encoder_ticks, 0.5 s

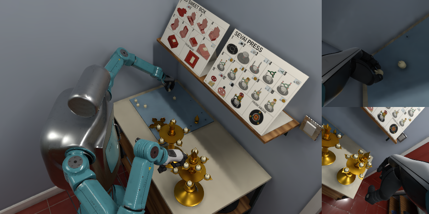R joints 89 52 -43 123 83 -99 38, 428 -203 418, 0 0 -100, 90 44 0, 31, tips 16 15 107, 16 78 107, 6 43 74. L joints 87 85 -120 75 56 -25 67, 399 683 57, 0 0 -100, -72 -69 0, 14, tips 15 -32 124, 24 -61 125, 7 -61 126. Torso joints 326. Base. Camera 416 -789 1347, -4 71 -71, 100 5 -1
3059,2641,1560,3447,2995,917,2484,31,16,15,107,16,78,107,6,43,74,3034,3019,677,2900,2685,1767,2807,14,15,-32,124,24,-61,125,7,-61,126,326,0,0,2048

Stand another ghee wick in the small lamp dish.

3059,2641,1560,3447,2995,917,2484,30,16,15,107,16,78,107,6,43,74,3015,3096,725,3228,2411,1596,3039,0,17,-40,122,24,-58,124,6,-56,124,326,0,0,2048
